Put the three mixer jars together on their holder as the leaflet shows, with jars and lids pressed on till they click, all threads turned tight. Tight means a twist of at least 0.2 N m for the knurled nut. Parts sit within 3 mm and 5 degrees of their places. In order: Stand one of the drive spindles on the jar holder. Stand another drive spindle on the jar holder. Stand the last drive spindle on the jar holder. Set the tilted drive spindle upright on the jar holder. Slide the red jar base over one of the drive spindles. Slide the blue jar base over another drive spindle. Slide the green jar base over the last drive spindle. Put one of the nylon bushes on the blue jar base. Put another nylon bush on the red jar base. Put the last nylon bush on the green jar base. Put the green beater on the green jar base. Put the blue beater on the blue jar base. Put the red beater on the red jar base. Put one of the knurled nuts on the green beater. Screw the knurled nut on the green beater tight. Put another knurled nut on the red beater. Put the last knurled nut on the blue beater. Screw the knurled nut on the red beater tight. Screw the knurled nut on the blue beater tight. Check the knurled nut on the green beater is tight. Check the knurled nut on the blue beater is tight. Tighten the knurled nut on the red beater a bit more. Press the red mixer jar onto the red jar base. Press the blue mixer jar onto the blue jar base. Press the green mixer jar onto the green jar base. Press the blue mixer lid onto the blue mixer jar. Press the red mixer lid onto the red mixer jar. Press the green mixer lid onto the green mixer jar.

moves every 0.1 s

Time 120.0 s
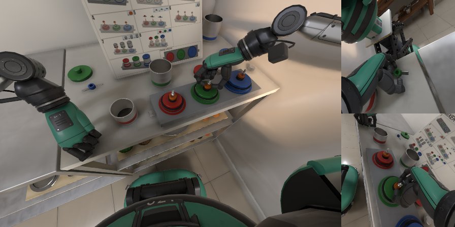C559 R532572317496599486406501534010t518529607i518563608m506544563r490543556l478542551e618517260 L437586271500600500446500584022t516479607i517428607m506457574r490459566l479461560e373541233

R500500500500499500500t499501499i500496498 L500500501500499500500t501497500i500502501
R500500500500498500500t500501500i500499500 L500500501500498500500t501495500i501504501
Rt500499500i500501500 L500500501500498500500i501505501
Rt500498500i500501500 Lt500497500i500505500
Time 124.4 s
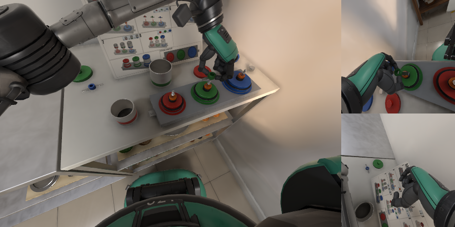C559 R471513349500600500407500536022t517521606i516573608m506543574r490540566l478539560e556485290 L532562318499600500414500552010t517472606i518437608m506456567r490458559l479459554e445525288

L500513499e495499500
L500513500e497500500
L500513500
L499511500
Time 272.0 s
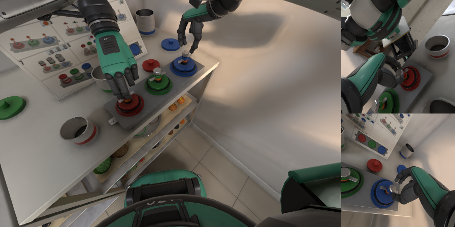C559 R515556352496600506445493583035t515522624i524571625m507572625r490540566l478539559e601517283 L465562303503600493463508593018t516469624i524436625m506436625r490458557l478458551e399525274

hold
hold
hold
L500500500500497500500t500479492i498511496m499509496r500499499
L500500500500495500500t500494498i499503499m500503499r500499500
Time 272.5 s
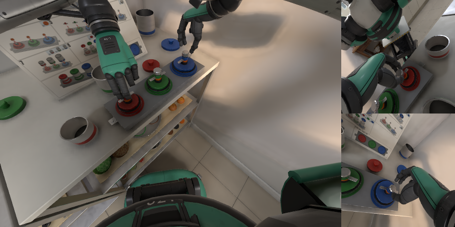C559 R515556352496600506445493583035t515522624i524571625m507572625r490540566l478539559e601517283 L465562303503600493462507592018t516469624i524436625m506436625r490458556l478458551e399525274

L500500500500496500500t500501500i500499500m500499500r500501500
L500500500500497500500t501501500i500499500r500501500
L500500500500492500500t501501500i500498500m500499500e494497496
L500499500500484500500t501502500i500498500m500498500
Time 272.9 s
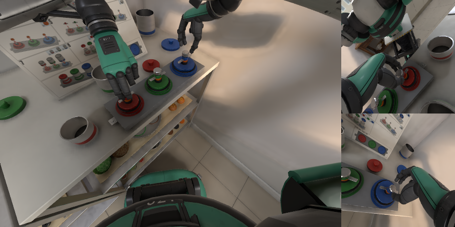C559 R515556352496600506445493583035t515522624i524571625m507572625r490540566l478539559e601517283 L465562303503600493455507589023t516472624i524434625m506434625r490458556l478458551e397525273

L499499500500470500500t500506500i500495500m500494500r500500502l500501501
L499499499500459500500m500495500e469499470
L499499498500451500500t499503500m500498500r500501506l501502505
L499498499500448500500i499500500r500501504l501501504
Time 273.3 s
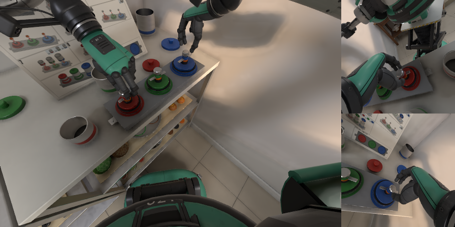C559 R515556352496600506445493583035t515522624i524571625m507572625r490540566l478539559e602517283 L465562303505600496415506552033t516477624i524429625m506429625r490459559l478460553e386524262

L499499499500448499500e470496456
L500499499501451499500r500500502l500500502
L500499498501460499500r500500502
L501499499501471499500r500500502l500500502
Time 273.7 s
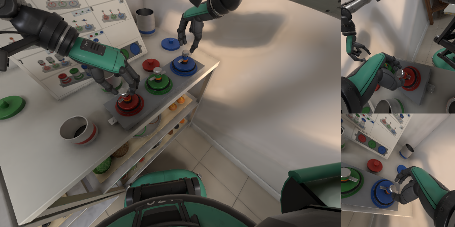C559 R515556352496600506445493583035t515522624i524571625m507572625r490540566l478539559e602517283 L465562303506600500401506492032t515477624i523430625m506430625r490459563l478461557e376522246

L501499500500484499500r500500502l500500502
L500499500r500500502
hold
Ll501500501
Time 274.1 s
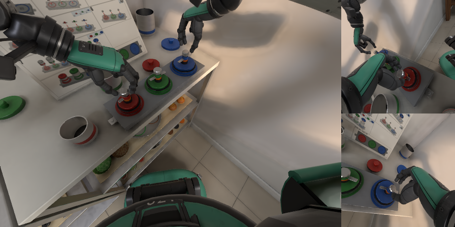C559 R515556352496600506445493583035t515522624i524571625m507572625r490540566l478539559e602517283 L465561303507600502404507472032t515477624i523430625m506430625r490459566l478461559e375522243

Lt500498500i500503500m500503500
L500500499500501501500t500492500i500508500m500508500
L500500498500502501500t500494500i501506500m500505500
Lt500492498i500504499m500503499r500500499l500500499
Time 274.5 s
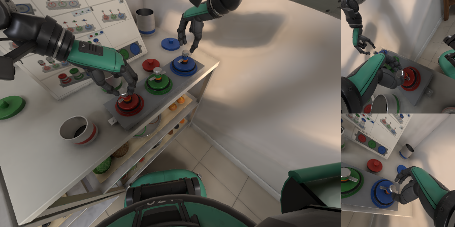C559 R515556352496600506445493583035t515522624i524571625m507572625r490540566l478539559e602517283 L465561302506600502404506474023t515472624i524435626m506435625r490459566l479461560e375522243

Lt501482494i499508497m500507496r500500497l500500497
Lt503472489i498513495m499512494
Lt503473489i498514495m499512494r500500497l501500497
Lt503473490i498515495m500513495r500500497
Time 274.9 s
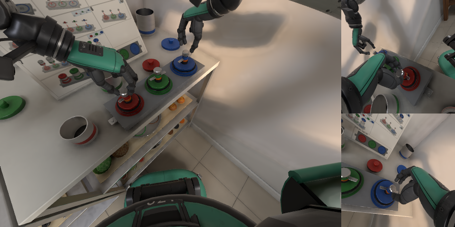C559 R515556352496600506445493583035t515522624i524571625m507572625r490540566l478539559e602517283 L465562302506600502404506474018t515469623i524435625m505437624r490460562l479461556e375522243

L500500500500501500500t503481494i498512496m500508497l501499498
L500500500501508500500t503482495i498511497m500507498r500500497l500500498
L500500500501515500500t502482494l500500498
L501500500500517500500r500499497l500500498e505501512
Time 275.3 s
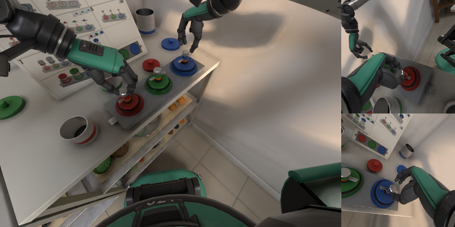C559 R515556352496600506445493583035t515522624i524571625m507572625r490540566l478539559e602517283 L465562302506600501401506488019t517469624i524435625m505437624r490460559l479460554e376523245

L500501500499516500500t501480493i498513496m500508497l500499498
L500501500500516500500r500499498
L500500499500516500500t500477491i498514495m500510496l500499499
L500500499500516500500t500474490i498516495m500511496r499499499l500499499
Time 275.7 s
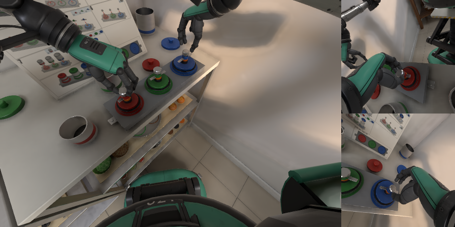C559 R515555352496600506445493583035t515522624i524571625m507572625r490540566l478539559e602517282 L465561302506600500401506508018t518469624i524435625m505437624r490459557l479459552e378523250

L501501500500515500500t500473489m501511495e507499512
L501501500500511500500r500499499
L500500499500507500500r500499499
L500500499500506500500
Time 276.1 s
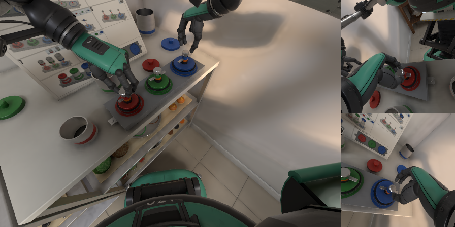C559 R515556352496600506445493583035t515522624i524571625m507572625r490540566l478539559e602517283 L465562303507600498404507525018t518469624i525435625m506437624r490457556l478458551e380523254

L500501499500506500500
L500501499500505501500
L500500499500505501500t498474489
L500500499500499500500
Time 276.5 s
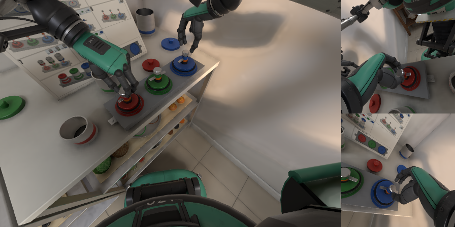C559 R515556352496600506445493583035t515522624i524571625m507572625r490540566l478539559e602517283 L465562303506600498406506532018t518469624i525436625m506437624r490457556l478458551e382523256

hold
hold
hold
hold
L500500499500496500500t499482494i498510497m500507497
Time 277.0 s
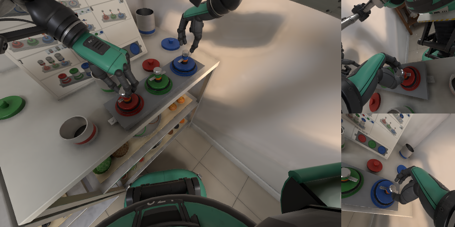C559 R515556352496600506445493583035t515522624i524571625m507572625r490540566l478539559e602517283 L465562303506600498405507529018t517469623i525436625m506437624r490457556l478458551e381524256

L500500499500492499500t500496499i499502499m500502499
L500500500500493499500t500501500i500499500m500499500
L500500500t500501500i500499500m500499500
Lt500501500i500498500m500498500
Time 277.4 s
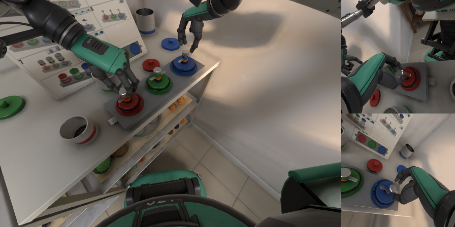C559 R515556352496600506445493583035t515522624i524571625m507572625r490540566l478539559e602517283 L465562303507600499403507521023t517472624i525434625m506435625r490457556l478458551e380524254

L500499500t500501500i500498500m500498500
L500497499t500506500i500494500m500494500r500501502l500501501
L500494499t499507500i499496500r500503503l501503503
L500490500t499505500i499497500r500502506l501502505
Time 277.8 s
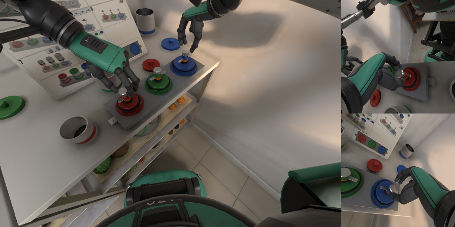C559 R515556352496600506445493583035t515522624i524571625m507572625r490540566l478539559e602517283 L465560302507600499403507521034t516477624i524429625m506429625r490460558l479461553e380523253

L500487500r500501504
L500487500r500500503l500500502
L500489500r500500502l500500502
Lr500500502
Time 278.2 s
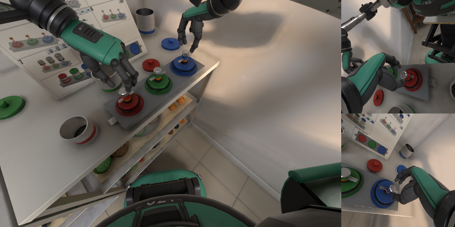C559 R515556352496600506445493583035t515522624i524571625m507572625r490540566l478539559e602517283 L465555303507600499403507521035t516478624i524428625m506429625r490460563l478461557e380522254

Lr500500502
Lt499500501m500499501r500500502l500500502
L500499499r500500502
hold
Lt500503500i500495501m500504498r500500501
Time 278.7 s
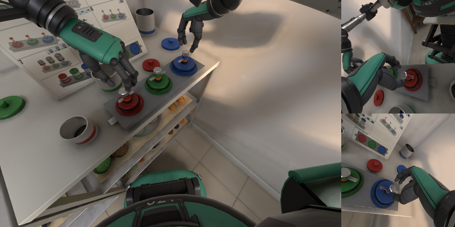C559 R515556352496600506445493583035t515522624i524571625m507572625r490540566l478539559e602517283 L465555302507600499403507521036t515479625i524428625m506428625r490460565l478461559e380522254

L500500500t500513501i497484502m499517487
Lt500525500i494474500m499527469l501500500
Lt500528498i493474497m500523460
Lt500521497i494483496m501510469
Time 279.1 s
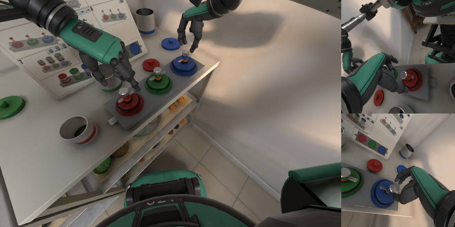C559 R515556352496600506445493583035t515522624i524571625m507572625r490540566l478539559e602517283 L465555302507600499403507521063t515506624i517399625m506457588r490460566l479461559e380522254

Li497492498m501501481
Lt500504499m500500492
Lm500500496
Lm500500498
Ri499501500
Rt500497501i499506501m499496498
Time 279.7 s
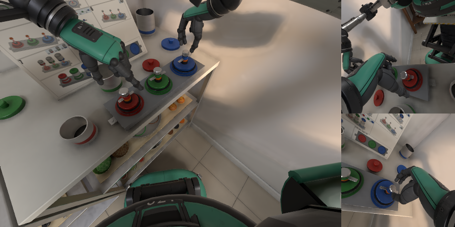C559 R515556352496600506445493583035t515522624i524572625m507572625r490540566l478539559e602517283 L465555302507600499403507521072t515512623i515394624m506456574r490460566l479461559e380522254

Rt500486502i497516502m498484487
Rt500475500i495526500m499476471
Rt501472498i493526497m500478457
Rt501480497i494517496m501489469
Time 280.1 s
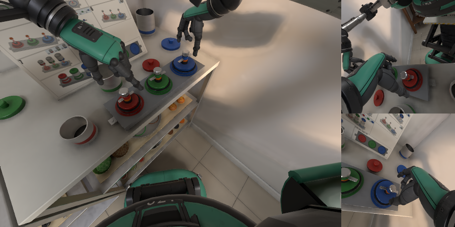C559 R515556352496600506445493583059t515498625i519598626m505546594r490540566l478539559e602517283 L465555302507600499403507521072t515512623i515394624m506456574r490460566l479461559e380522254

hold
Rm500499494
Rm500500495
hold
